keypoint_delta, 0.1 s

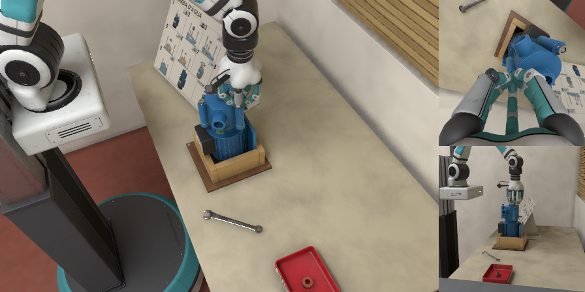R -6 694 690, -5 100 4, 10 -4 99, 1, tips 0 -8 144, 9 -4 145, 6 6 145, -3 7 145, -9 -1 145. Base. Camera 973, -6 78 62, 100 8 0

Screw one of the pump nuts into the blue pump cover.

R498505500493500506506501492t500507497i487505491m490490492r507489492l513503492
